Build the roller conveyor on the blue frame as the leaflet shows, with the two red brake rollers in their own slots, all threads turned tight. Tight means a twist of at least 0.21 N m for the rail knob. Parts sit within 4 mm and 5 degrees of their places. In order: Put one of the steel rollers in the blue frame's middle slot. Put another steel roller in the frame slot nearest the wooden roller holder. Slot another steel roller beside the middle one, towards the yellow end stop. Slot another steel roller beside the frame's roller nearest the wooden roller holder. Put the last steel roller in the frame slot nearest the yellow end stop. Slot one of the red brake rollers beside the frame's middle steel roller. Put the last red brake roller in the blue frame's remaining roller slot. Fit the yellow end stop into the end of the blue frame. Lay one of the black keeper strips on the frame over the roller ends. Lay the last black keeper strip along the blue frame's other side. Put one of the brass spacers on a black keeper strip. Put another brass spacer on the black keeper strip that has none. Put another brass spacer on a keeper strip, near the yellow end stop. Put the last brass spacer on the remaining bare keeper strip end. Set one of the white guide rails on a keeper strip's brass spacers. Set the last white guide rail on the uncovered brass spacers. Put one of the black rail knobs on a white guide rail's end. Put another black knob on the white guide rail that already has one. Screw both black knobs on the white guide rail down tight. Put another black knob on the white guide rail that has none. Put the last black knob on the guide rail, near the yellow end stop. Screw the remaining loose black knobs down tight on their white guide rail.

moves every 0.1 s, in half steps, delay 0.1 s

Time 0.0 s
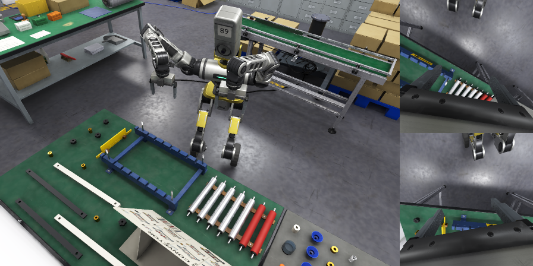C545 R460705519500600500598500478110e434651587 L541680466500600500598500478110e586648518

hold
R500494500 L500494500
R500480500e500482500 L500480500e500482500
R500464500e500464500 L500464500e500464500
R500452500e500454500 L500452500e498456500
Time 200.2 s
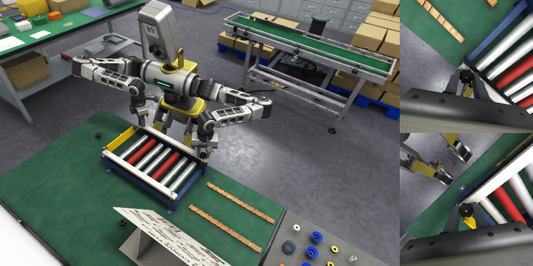C545 R436721479500600499538500408029e369659505 L514721430500600500401500514029e576675466

R498500500500622500500e512466511 L498500498500622502500
R498500500500622500500 L498500500500622502500
R498500500500622500500 L498500500500622502500
R498500500500622500500e515464514 L498500500500622502500
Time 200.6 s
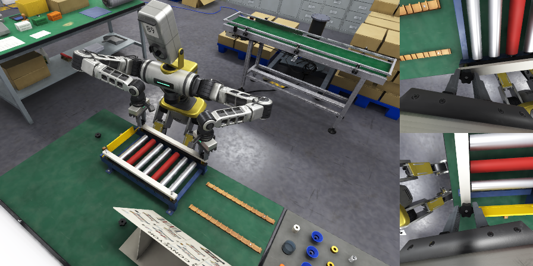C545 R436721479499600500442500418029e371651508 L514721430501600500459500591029e576675466

R498500500500622500500 L498500500500622502500
R498500500500622500500 L498500500500622502500e502500502
R500500500500622500500 L498500500500622500500
R500500500500622500500 L498500500500622500500
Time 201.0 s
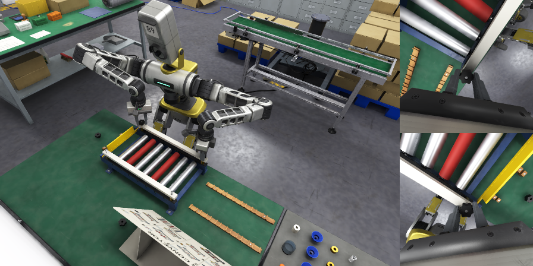C545 R436721479500600500400500494029e375643511 L514721430500600500546500589029e576675466

R500500500500620500500e527460518 L498500500500622500500
R500500500500620500500 L498500500500622500500
R500500500500622500500 L500500500500622500500e502496502
R500500500500622500500 L500500500500622500500
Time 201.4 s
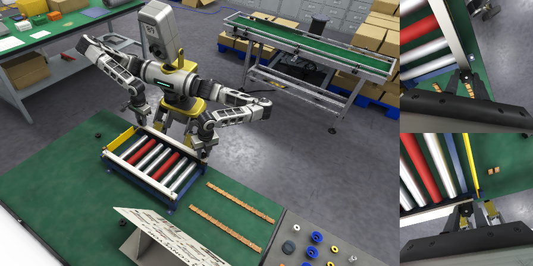C545 R435721479500600501425500566029e379637514 L514721430500600500595500530029e576676466

R500500500500606500513 L500500500500604500513
R500500500500522500500 L500500500500522500500
R500498500500432500500 L500500500500432500500
R498500500500386500500 L500500500502388500500
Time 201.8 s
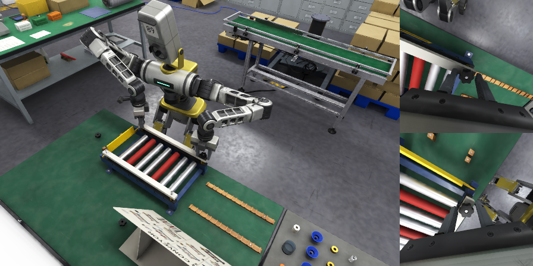C545 R436721479500600501469500595042e382633515 L514721430500600500598500479042e576676466

R498500500500378500500e469538481 L500500500500378500500e500494502
R500500500500378500500 L500500500500378500500
R500500500500378500500 L500500500500378500500
R500500500500378500500 L500500500502378500500
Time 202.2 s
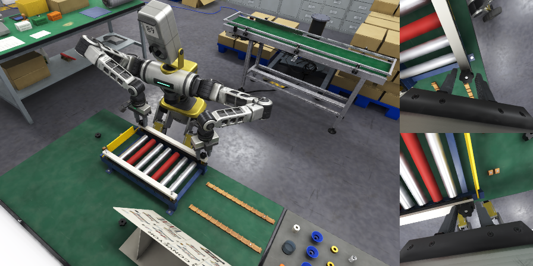C545 R435721479500600501411499545042e377639512 L514721430500600500585500553042e576675466

R500500500500380500500e483534486 L500500500500378500500
R500500500500380500500 L500500500500378500500
R500500500500378500500 L500500500500380500500e502494502
R498500500500378500500 L500500500500378500500
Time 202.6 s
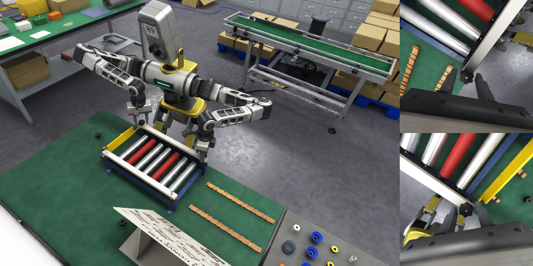C545 R435721479499600500409499459042e373647509 L514721430500600500511500599042e576676466

R498502500500378500500 L500500502500378500500
R500502500502380500500e492528490 L500500502500378500500
R502500500502380500500 L500500500500378500500
R502500498500378500500 L500500500500380500500e496492499
